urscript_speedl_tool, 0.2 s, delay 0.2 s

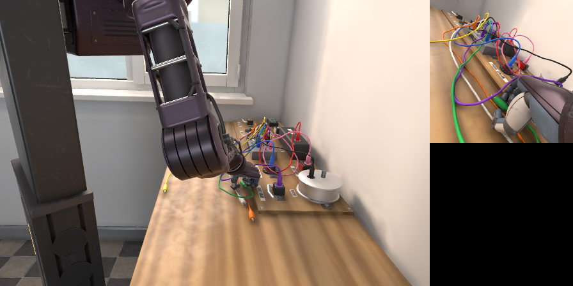R 97 417 733, -2 97 24, 85 -11 52, 10, tips 14 23 91, 14 56 92, 5 36 63, -9 34 55, -18 34 49. Base. Camera 420, 1 36 93, 100 -3 0

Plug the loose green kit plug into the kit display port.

speedl(in_tool([0.003, -0.002, 0.003, -0.02, 0.12, 0.19]), a=5)
rq_move(249)
set_thumb([0.000, 0.000, 0.000])
set_index([-0.002, -0.010, 0.001])
set_middle([0.000, 0.000, 0.000])
set_ring([0.000, 0.000, 0.000])
set_little([0.000, 0.000, 0.000])
set_base([0.000, 0.000, 0.00])
